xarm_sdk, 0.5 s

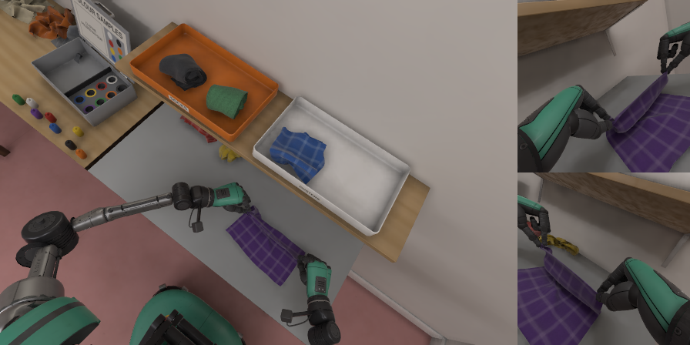R 533 -129 103, 33 43 -84, 83 28 47, 0, tips 15 40 125, 17 50 125, 6 45 63, -10 43 56, -22 42 51. L 559 100 102, 21 -50 -84, -76 46 -46, 0, tips 16 -38 125, 17 -52 126, 6 -45 63, -10 -43 56, -22 -42 51. Base. Camera 322 3 978, 38 15 -91, 58 -81 11
right.set_servo_cartesian([533.0, -128.8, 103.4, 150.6, -15.3, 117.3])
right.set_gripper_position(0)
right.move_thumb(15.1, 40.3, 124.7)
right.move_index(16.8, 50.2, 125.2)
right.move_middle(6.2, 44.8, 62.8)
right.move_ring(-10.0, 43.1, 55.7)
right.move_little(-21.8, 41.8, 50.9)
left.set_servo_cartesian([558.7, 100.5, 101.7, -151.2, -16.3, -130.0])
left.set_gripper_position(0)
left.move_thumb(15.5, -38.4, 125.1)
left.move_index(16.7, -52.1, 125.8)
left.move_middle(6.4, -45.3, 62.5)
left.move_ring(-10.0, -42.7, 56.2)
left.move_little(-22.0, -41.9, 50.9)
base.move(0.0, 0.0, 0.0)

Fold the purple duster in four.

right.set_servo_cartesian([498.3, -125.0, 70.6, 148.8, -15.0, 116.7])
right.move_thumb(19.0, 69.2, 111.1)
right.move_index(22.8, 21.9, 109.8)
right.move_middle(6.2, 44.6, 62.6)
right.move_ring(-10.1, 43.4, 55.6)
right.move_little(-21.4, 41.6, 51.3)
left.set_servo_cartesian([530.0, 103.7, 69.3, -149.2, -16.1, -131.6])
left.move_thumb(18.2, -69.5, 110.3)
left.move_index(22.5, -21.3, 110.2)
left.move_middle(6.4, -44.5, 63.2)
left.move_ring(-10.0, -42.8, 56.0)
left.move_little(-21.6, -42.0, 51.0)
